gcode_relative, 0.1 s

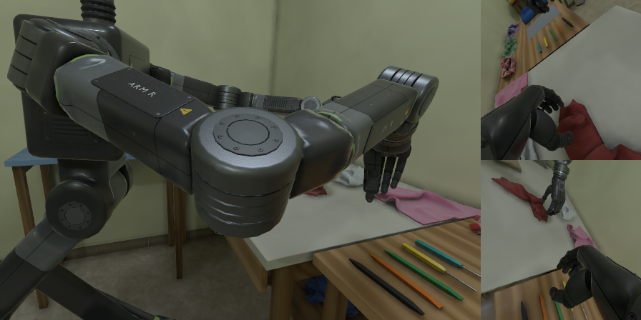R 570 -181 942, 0 0 -100, 53 85 0, 37, tips 15 21 124, 21 73 125, 4 73 125, -12 73 122, -28 75 109. L 600 166 864, -6 15 -99, -34 93 16, 52, tips 15 -13 124, 21 -80 126, 4 -81 125, -13 -81 121, -27 -83 110. Base. Camera 236 -663 1139, 13 96 -26, 99 -12 4

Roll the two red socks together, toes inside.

T1 G91 G1 X0.0 Y0.0 Z0.0 A0.0 B0.0 C0.0 S37.1
T2 G91 G1 X1.9 Y-6.0 Z-2.5 A-1.0 B-0.4 C0.0 S52.2
